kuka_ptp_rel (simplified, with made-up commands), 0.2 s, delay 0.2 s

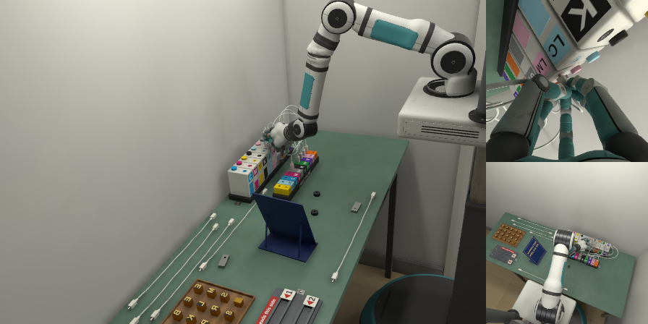R joints -10 62 106 41 -51 -8, 702 -12 955, 79 -37 -49, 44 -22 87, 1, tips 0 -3 136, 11 -3 148, 9 8 144, -8 8 143, -11 -3 149. Torso joints 866. Base. Camera -80 1467 1775, 46 -75 -48, -87 -48 -10

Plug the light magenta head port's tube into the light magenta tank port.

PTP_REL {A1 -0.06, A2 0.27, A3 -0.11, A4 -0.02, A5 -0.13, A6 0.12}
GRIP(4.6)
SET_index({index_x -1.3, index_y -0.2, index_z -0.2})
SET_little({little_x 2.4, little_y 0.5, little_z 0.8})
